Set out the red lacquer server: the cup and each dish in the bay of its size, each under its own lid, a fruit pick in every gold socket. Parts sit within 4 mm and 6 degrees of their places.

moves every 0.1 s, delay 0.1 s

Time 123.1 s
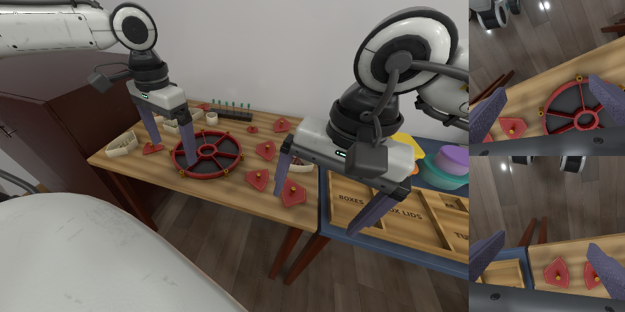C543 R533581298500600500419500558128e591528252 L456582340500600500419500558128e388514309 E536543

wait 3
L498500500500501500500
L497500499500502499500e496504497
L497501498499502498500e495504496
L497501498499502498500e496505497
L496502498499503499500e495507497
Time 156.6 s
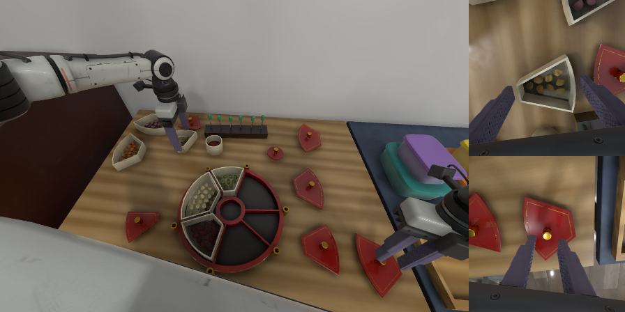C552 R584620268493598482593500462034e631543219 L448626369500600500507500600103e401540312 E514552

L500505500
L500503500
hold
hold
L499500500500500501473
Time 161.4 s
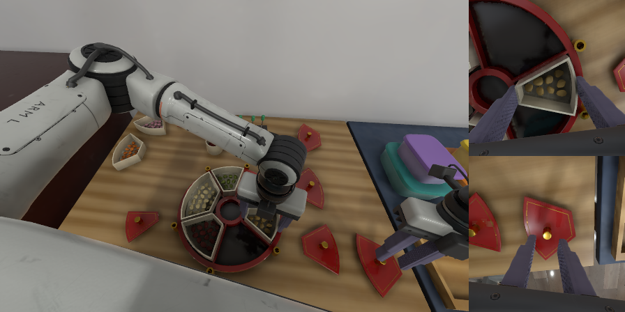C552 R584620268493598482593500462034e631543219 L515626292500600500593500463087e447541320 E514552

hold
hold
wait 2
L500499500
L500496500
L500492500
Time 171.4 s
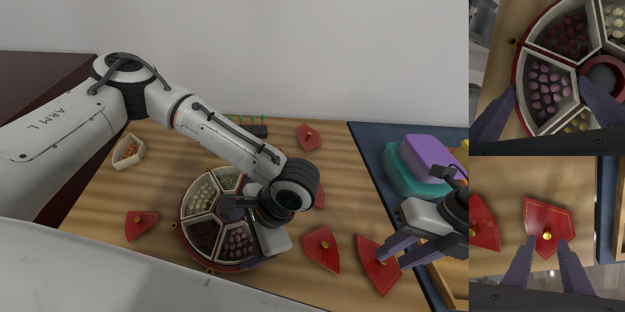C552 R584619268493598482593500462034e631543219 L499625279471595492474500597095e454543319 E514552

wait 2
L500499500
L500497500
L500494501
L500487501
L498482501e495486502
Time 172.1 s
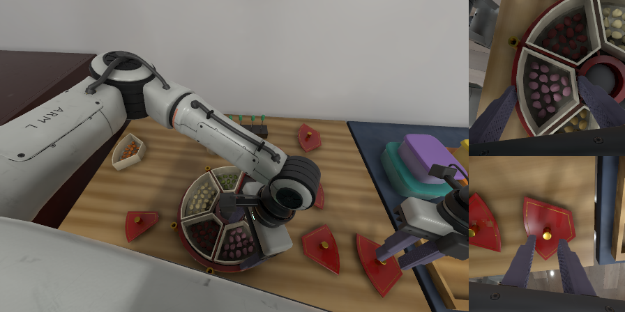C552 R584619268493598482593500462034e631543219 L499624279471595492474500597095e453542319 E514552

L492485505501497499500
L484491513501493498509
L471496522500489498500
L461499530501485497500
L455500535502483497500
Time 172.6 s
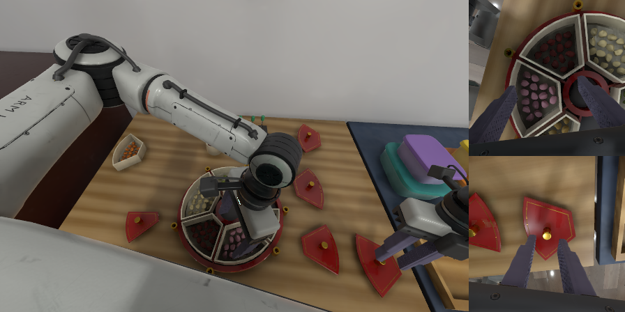C552 R584620268493598482593500462034e630543219 L491618285475596490464500593095e440538321 E514552

L453500536502483497500
L453500537502482497500
L453500538503482497500e438496475
L452500537503482498500e443495471
L453500537503482498500e451499469
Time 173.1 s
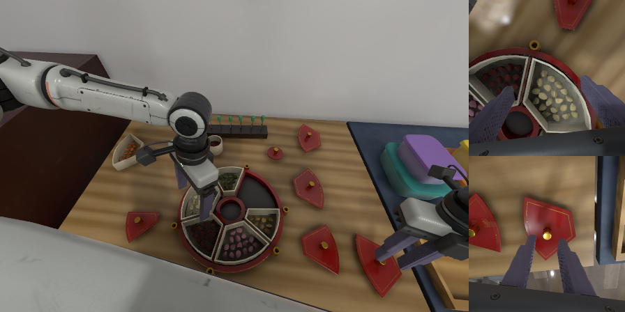C552 R584620268493598482593500462034e631543219 L465618305486598487435501576104e401536312 E514552

L453500538504482498500e459500469
L452500539504482498500
L452500539504482498500
L452501538504482499500
L452500539504483499500
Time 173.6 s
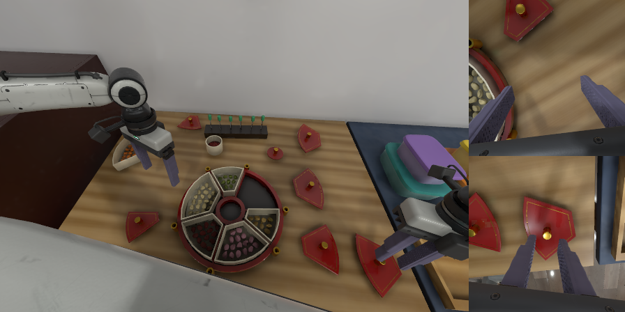C552 R584620268493598482593500462034e631543219 L439618326496599490413501549104e379537295 E514552

L452500539505483500500
L452500538505482500500
L453500538505482500500e497498493
L458501534504484500500
L466501528503487500500
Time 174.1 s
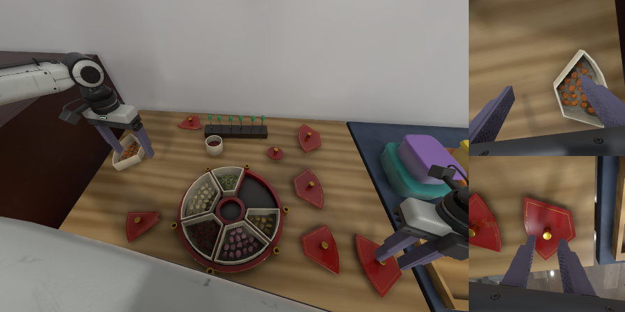C552 R584620268493598482593500462034e631543219 L412618347500600497401501517104e373537287 E514552

L479501518503492500500
L491501509502497501500
L497500503501499501500
hold
hold
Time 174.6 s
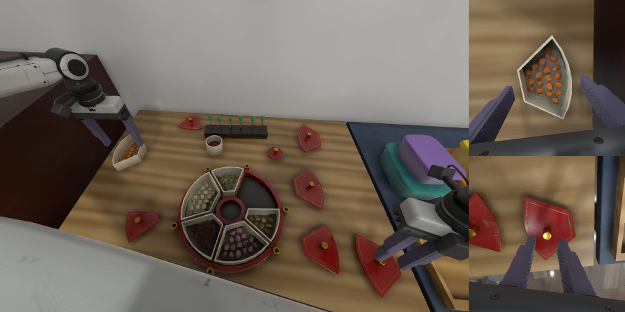C552 R584620268493598482593500462034e631543219 L401619356500600500400500503104e373538288 E514552

hold
L500500500
L500502500
L501505500
L501509500
L501514500
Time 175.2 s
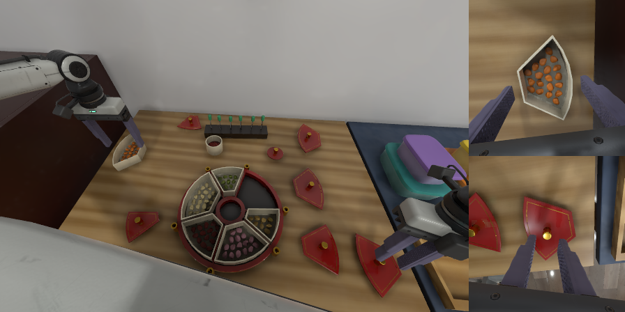C552 R584620268493598482593500462034e631543219 L401620356500600500400500503104e373538288 E514552

L500516500
L500515500
L500512500
L500508500
L500504500
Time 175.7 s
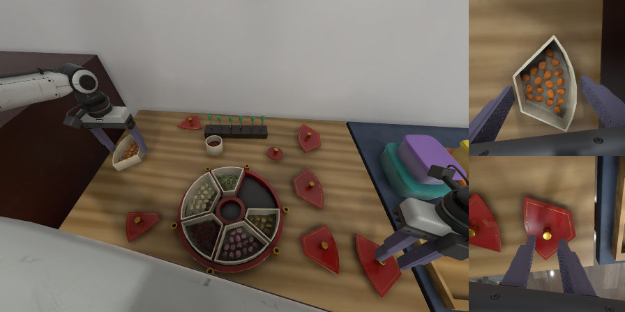C552 R584620268493598482593500462034e631543219 L402628356500600500400500503104e374540289 E514552

hold
hold
L500500500500500500473
hold
hold
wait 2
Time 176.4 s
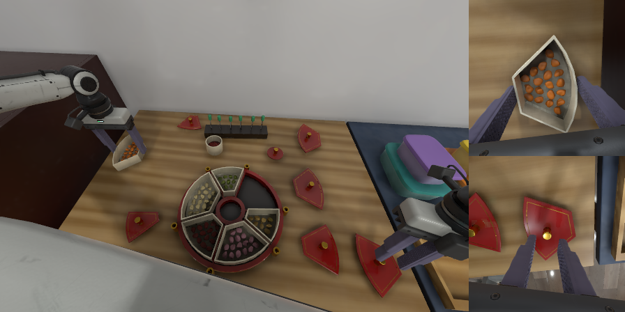C552 R584620268493598482593500462034e631543219 L402628356500600500400500503088e374540289 E514552

hold
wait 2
L502494499500501500500
L506486498500503500500
L517473494500511500500
L530465489500520500500
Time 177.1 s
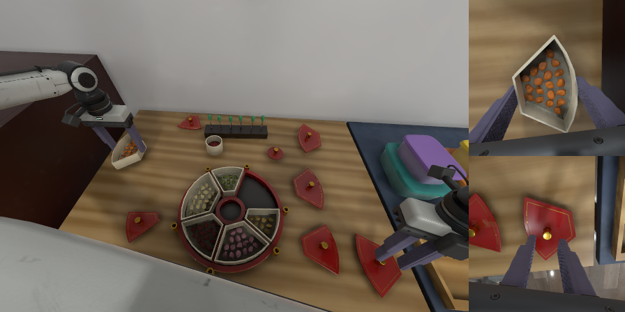C552 R584620268493598482593500462034e631543219 L405622355500600500401500511088e373539288 E514552

L543471484500528501500e504490504
L553484480499534500500e508491510
L557493478499537500500
L558498478499538500500
L558500478499538500500
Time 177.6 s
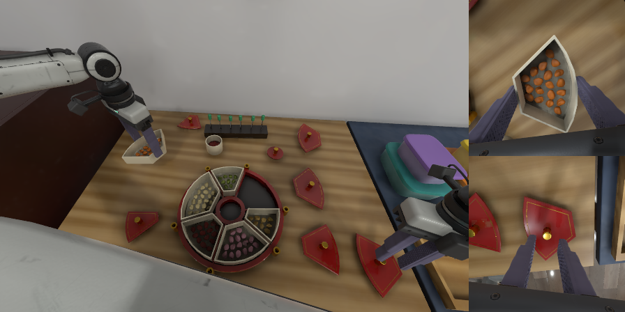C552 R584620268493598482593500462034e631543219 L434613344499600501428499569088e378535294 E514552

L558500477499537499500
L559500478500537499500e528494525
L559500478500538499500
L558499478500538500500
L558500478500537500500
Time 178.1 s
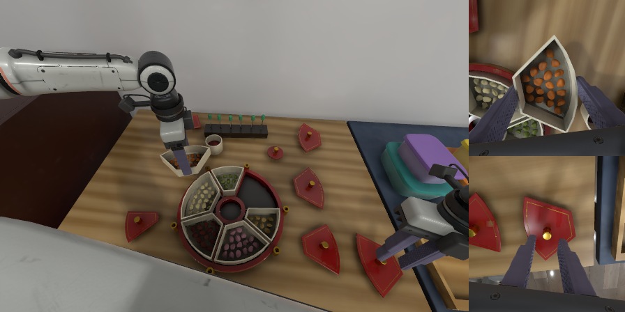C552 R584619268493598482593500462034e631542219 L466613331499600500493500600088e396533309 E514552

L559500478500537499500
L558500478499538499500e548498520
L558500478500538499500e554499517
L557500479500537499500e554499512
L551501481500533499500
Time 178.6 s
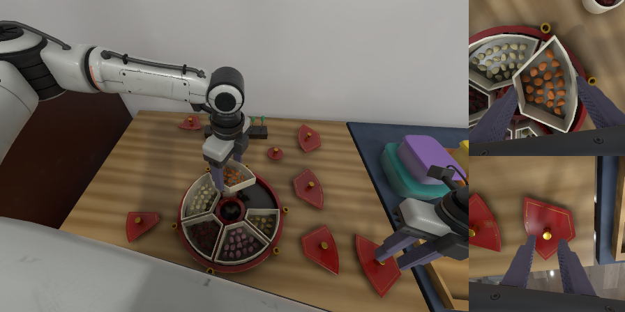C552 R584620268493598482593500462034e631543219 L499613319500600500562500579088e425533320 E514552

L542500484500527500500
L527499490500517499500
L513500495500508499500
L505500499500503499500
hold
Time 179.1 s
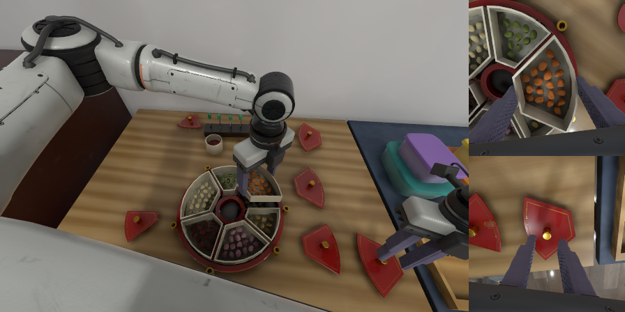C552 R584619268493598482593500462034e631542219 L512612314500600500582500557088e438533321 E514552

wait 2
L500501500
L500504500
L500509499
L500513499
L500516500
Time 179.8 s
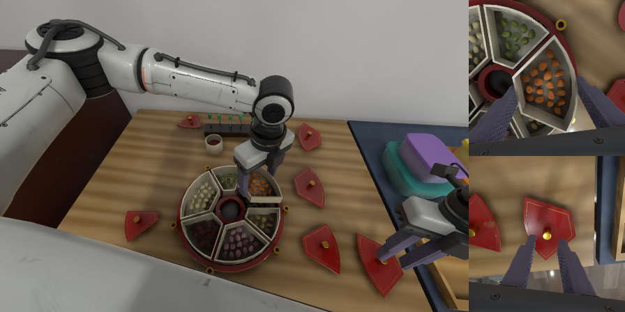C552 R584619268493598482593500462034e631542219 L512615314500600500582500557088e438534321 E514552

L500517500
L500516499
L500513500
L500509500
L500505500500500500510
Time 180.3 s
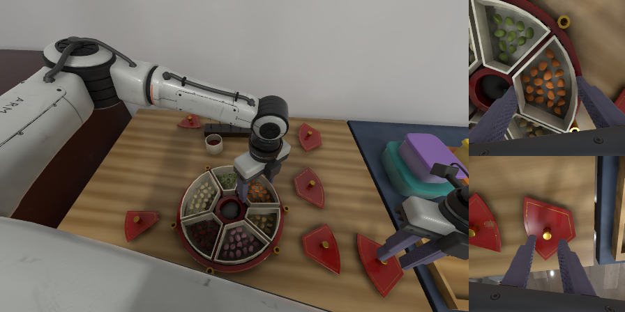C552 R584619268493598482593500462034e631542219 L512623314500600500582500557088e439539321 E514552

L500502500501500500507
hold
L500501500500500500500
hold
hold
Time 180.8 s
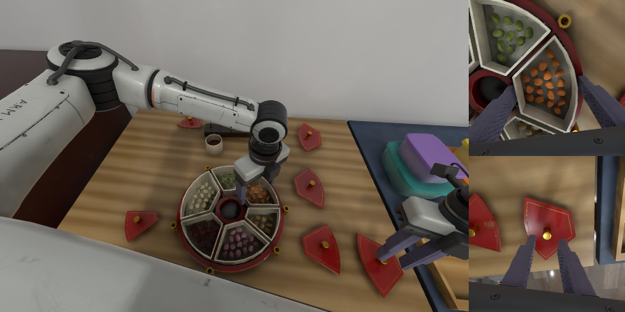C552 R584619268493598482593500462034e631542219 L512625314500600500582500557095e439540321 E514552

hold
L500499500
L500498500
L500496500
L499492501
L498482503
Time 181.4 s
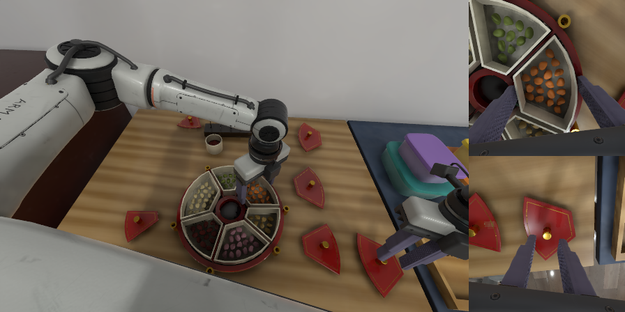C552 R584619268493598482593500462034e631542219 L512623314500600500582500557095e439539321 E514552

L496475506
L489478515500498500500e485486500
Re500500500 L481485527500497500482e479489499
L473493537500496500500e474495498
L468498544500495500500e471500497
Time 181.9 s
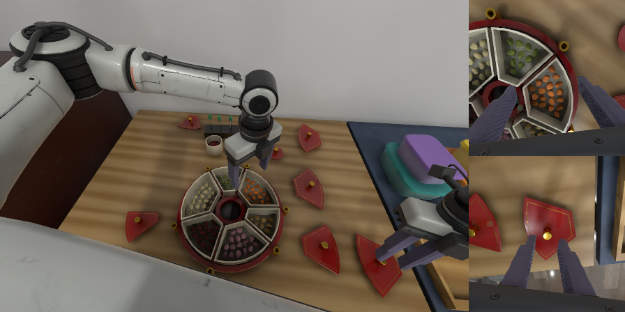C552 R584619268493598482593500462034e631542219 L504613325500600500580499560095e429534320 E514552

L466498548500494500500
L465500549500494501500
L466501548500494501500
L467500546501495500500
L471499541501495500500
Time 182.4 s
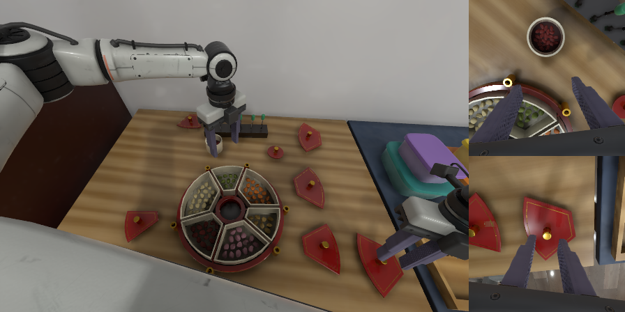C552 R584619268493598482593500462034e631542219 L487613349500600499573500568077e420535319 E514552

L477500533501496500500e498499500
L486500521
L493499510501499500500
L497500504
hold
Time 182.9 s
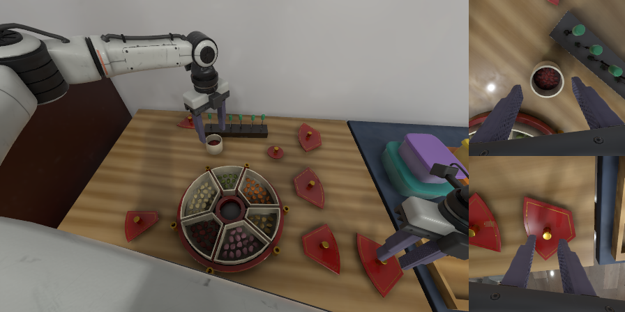C552 R584619268493598482593500462034e631542219 L478613362501600500570500572077e417536318 E514552

hold
hold
hold
L501503499
L501507499500500501500
L501512499
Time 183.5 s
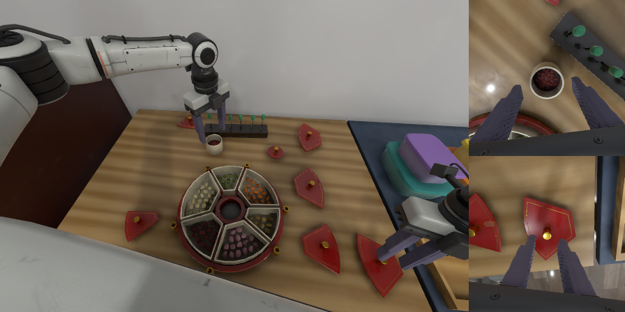C552 R584619268493598482593500462034e631542219 L478615362500600500570500572077e418536318 E514552

L500516500
L500516500
L500513500
L500510500
L500506500
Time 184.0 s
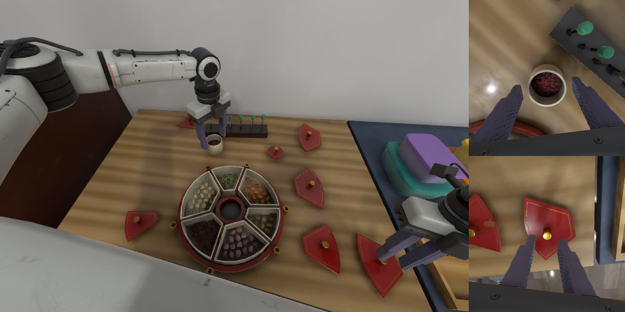C552 R584619268493598482593500462034e631542219 L478622362499600500570500572077e418540319 E514552

hold
hold
L499500500500500500471
hold
L500500500
hold
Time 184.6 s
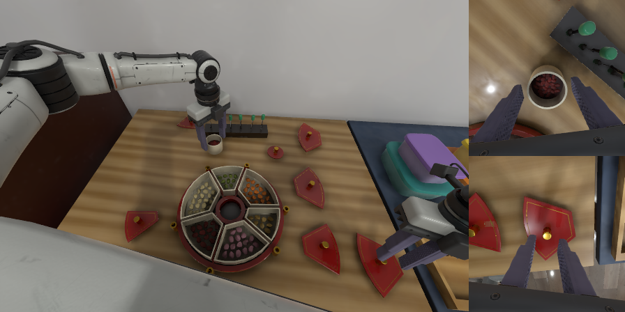C552 R584619268493598482593500462034e631542219 L478623362500600500570500572059e418540319 E514552

hold
hold
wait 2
L500495500
L501488498500499500500
L503476491500497500500
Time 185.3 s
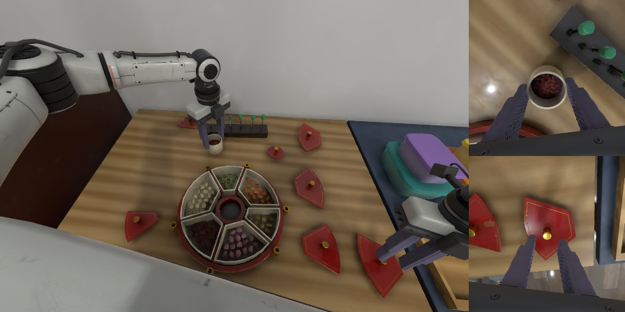C552 R584619268493598482593500462034e631542219 L478620361500600500569500572058e418539318 E514552

L505467480500496500500e491480497
L509471466500493500500
L512481453499489500500
L514491446499487500500
L514498443499486500500e498495499
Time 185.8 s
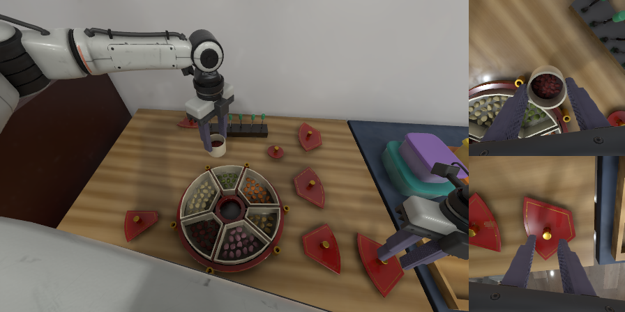C552 R584618268493598482593500462034e631542219 L482608344500600501559499581058e413532317 E514552

L515500441499486500500e502493500
L516500441499487500500
L515501442499487500500
L514501446499487500500
L511501457499490500500
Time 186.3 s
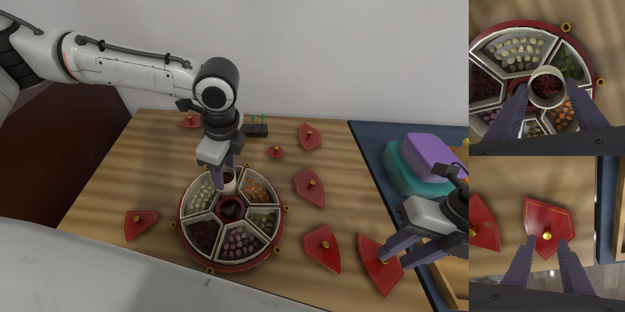C552 R584618268493598482593500462034e631542219 L491607310500600502533499594058e418529318 E514552

L508502469499493500500
L505505483
L503508493499499499500
L501511498
L500512500
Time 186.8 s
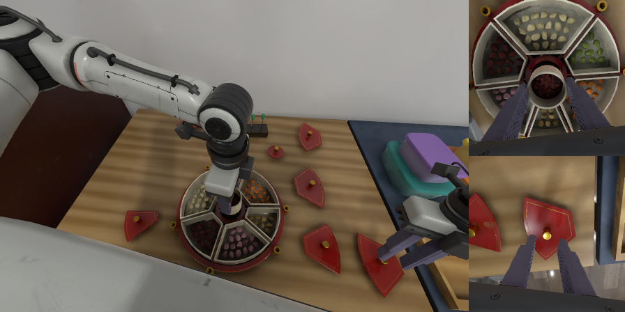C552 R584618268493598482593500462034e631542219 L493610301500600500527500596058e422530319 E514552

L500509501
L500505500
hold
hold
hold
R500503500 L500502500e502497500
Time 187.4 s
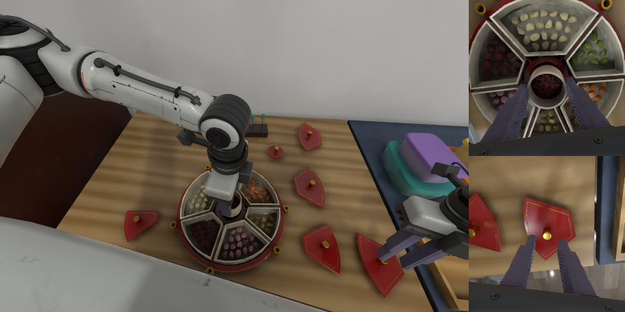C552 R584618268493598482593500462034e631542219 L493614301500600500527500596058e422532319 E514552

R500507500 L500505500
R499512500 L500508500
R500515500 L500511499
R500515500 L500511500
R500513500 L500509500
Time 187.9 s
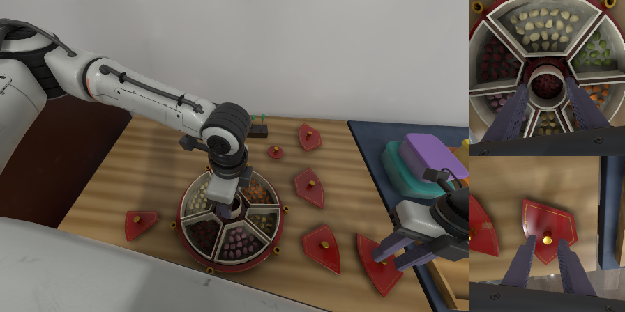C552 R584624268493598482593500462034e630544220 L493618301500600500527500596058e423535319 E514552

R500509500 L500506500
R500506500 L500504500
hold
hold
R500500501500500500473 L500501500499500500510
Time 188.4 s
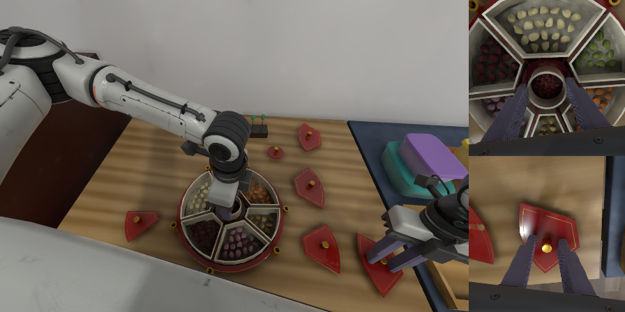C552 R584628268493598482593500462034e630545220 L493621301500600500527500596058e423536320 E514552

L500501500499500500507
hold
hold
hold
hold
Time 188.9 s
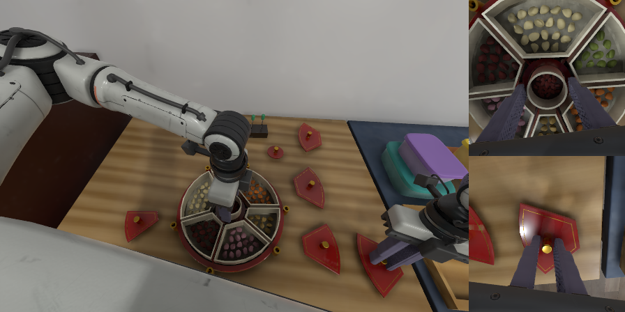C552 R584628268493598482593500462014e630545220 L493621301500600499527501596065e423536320 E514552

hold
hold
R498494500500499500500 L500498500
R495487500500496500500 L500495500
R485475501500490500500 L499489500
R472467502500482500500 L498486500
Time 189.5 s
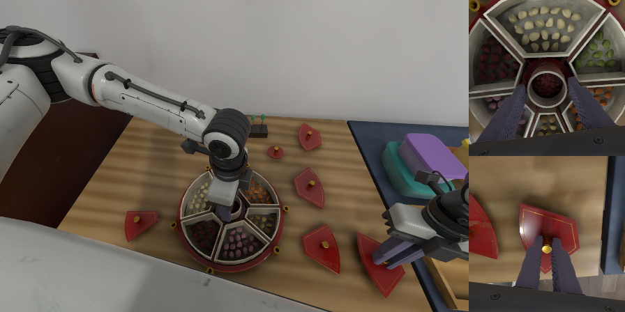C552 R582624268494598482594500467014e630544221 L493619301500600499527501596065e422535319 E514552

R457472504499474500500 L493488499500503500500
R447482505499467500500e483500563 L484491498500507499469
R443492506499464500500e474500570 L470495497499513497500
R442498506500464501500 L457498495498518496500
R441500506500464501500 L448500494497522496500
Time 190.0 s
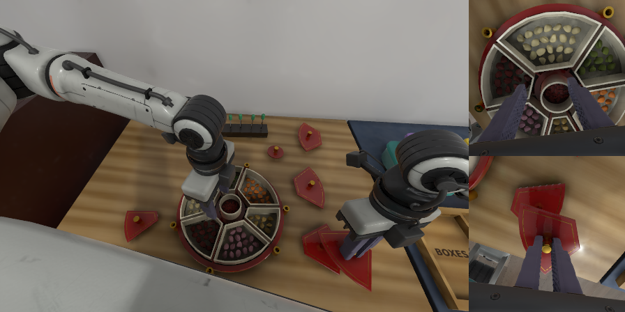C552 R556613271506598481597499524014e622543248 L483614299503600499541500591053e412532317 E514552

R441500506500463501500 L444501493497524496500e433503459
R440500507500463501500 L443501492497525497500e435503451
R440500507500464501500 L442501492497525497500
R440500507500464501500 L442504492496524498500
R442501508500464501500 L444506492495524498500
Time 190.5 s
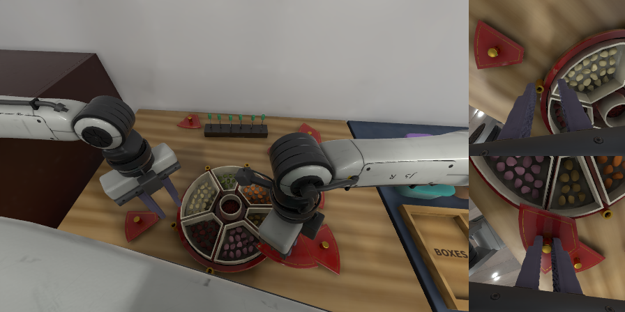C552 R523613275517598488558500581014e590546281 L452615296509599490577500563034e376536292 E514552

R448501507500468501500 L451508493496521498500
R457501505501474502500 L460509495497517499500
R473501504501484502500 L474506497498511500500
R487500503500492501500 L488503499499505501500
R495500501 L496501500500502501500
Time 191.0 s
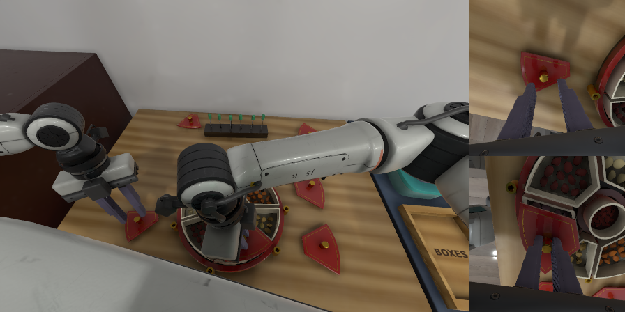C552 R500614278520598497513500599014e561545290 L431618293507598482593500536034e362539267 E514552

hold
hold
R500500500500500500500
L500501500
R500502501 L500503500
R500503501 L500507500
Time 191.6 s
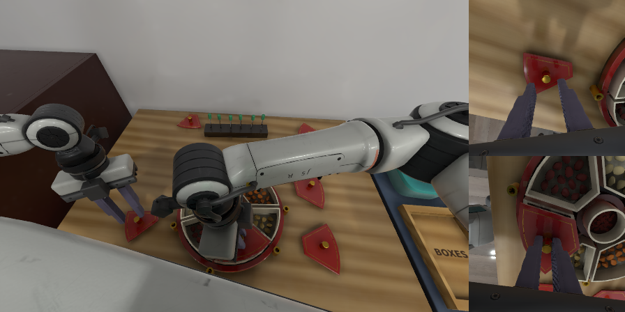C552 R500614278520598498512500599014e561545290 L430619293507598482593500536034e362540266 E514552

R500506500 L500512500
R500508500 L500515500
R500507500 L500515501500501500500
R500506500 L500514500
R500505500 L499510500500500500500
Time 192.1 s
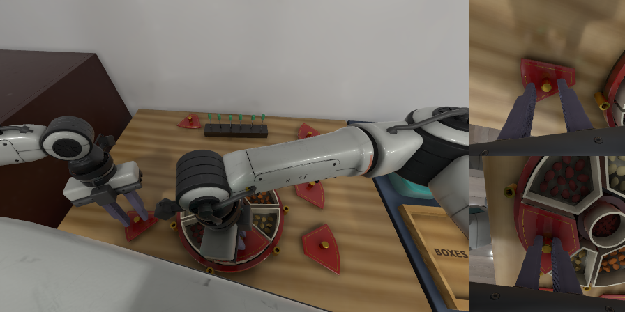C552 R500618278520598497513500599014e561547290 L430626293507598481594500535034e363540269 E514552

R500503500 L500505500
L500502500
hold
hold
R500501500500500500513 L500500500500500500473
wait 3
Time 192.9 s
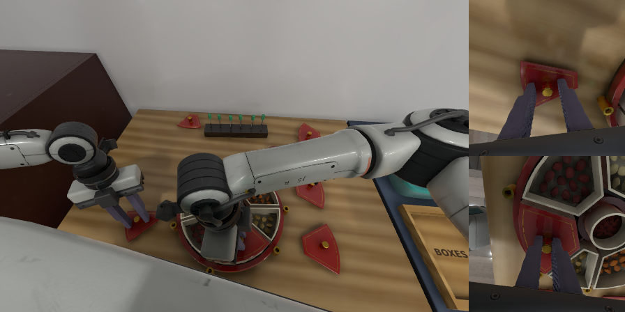C552 R500619278520598498513500599014e561547290 L430628293507598481594500535034e363540269 E514552

hold
hold
hold
hold
R500496500 L500493500
R500492500 L501484500
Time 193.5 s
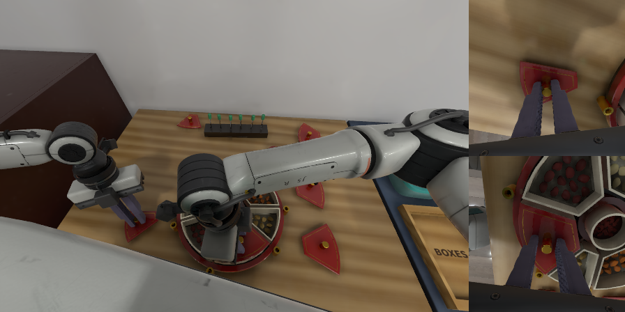C552 R500618278520598498513500599027e561547290 L430627293507598481594500535014e363540269 E514552

R501486500 L503470501500498500500
R503482502e502483501 L508459502500494500500
R509485507500501501500e511478500 L519461504499486500500
R518491514500502502507e523483498 L531470506499478500500
R531496523500504503500 L542483509499470500500e514493532
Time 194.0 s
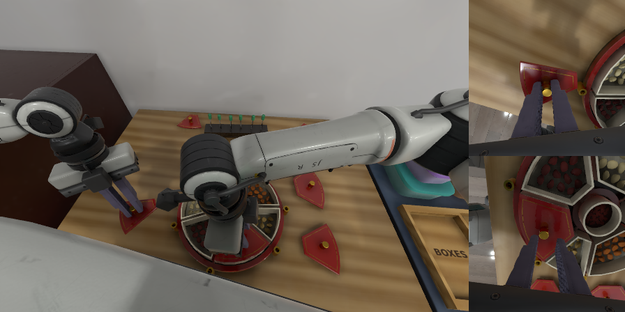C552 R503611280519598498514500599027e563541290 L437610294510598483587500550014e363539269 E514552

R541499531501505504500 L548494510500465500500e520488539
R546501535501506505500 L549499509500464500500
R548501537501506505500 L549500508500463499500
R549500538501506504500 L549500507501462499500
R549501537501506504500 L548500505501463499500
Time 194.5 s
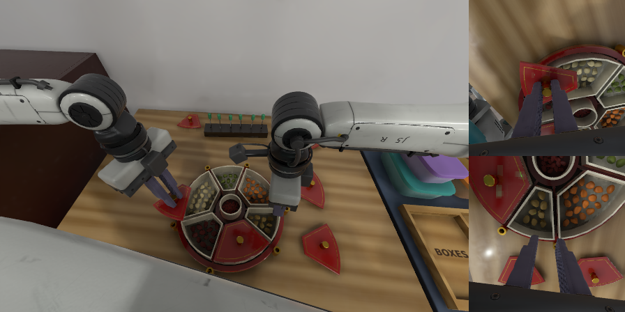C552 R526610298510599498524500597029e590539282 L462607299517598492537501593014e375533290 E514552

R549506537502506504500 L547500502500463499500
R548511537502506504500 L546500500500462499500e547489536
R542515533502505504500 L545500498500462499500
R535516527502504503500 L544500496500463499500
R523512517501503502500 L543500493500463499500
